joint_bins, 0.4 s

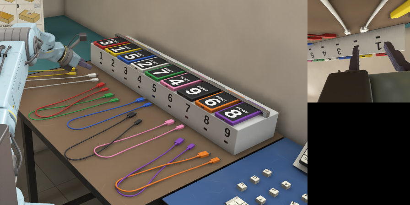R joints -5 71 -4 46 -80 62 -97, 845 -90 54, 43 -72 -54, 85 52 -1, 55. Torso joints 458. Base. Camera -579 -297 679, 88 -3 -47, 0 -100 6

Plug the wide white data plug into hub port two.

132 156 128 84 134 140 111 82 128 128 128 128
